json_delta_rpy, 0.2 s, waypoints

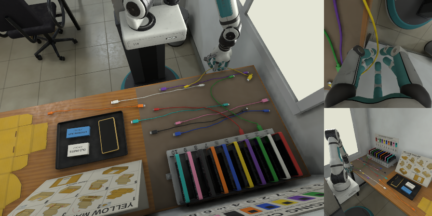R 293 372 816, 0 0 -100, -79 61 0, 27, tips 0 -21 147, 20 -7 146, 13 17 146, -13 18 146, -21 -7 147. Base. Camera 808 -36 1599, -38 6 -92, 20 98 -2

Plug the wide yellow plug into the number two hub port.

{"arm": {"grip": 0.12, "thumb": {"thumb_x": 0.0, "thumb_y": 5.0, "thumb_z": 0.0}, "index": {"index_x": -3.2, "index_y": 0.9, "index_z": -0.1}, "middle": {"middle_x": -1.8, "middle_y": -2.3, "middle_z": -0.1}, "ring": {"ring_x": 1.9, "ring_y": -2.8, "ring_z": -0.1}, "little": {"little_x": 4.5, "little_y": 1.9, "little_z": -0.2}}, "base": {"forward": -0.1, "left": 0.1, "turn_left": 0.0}}
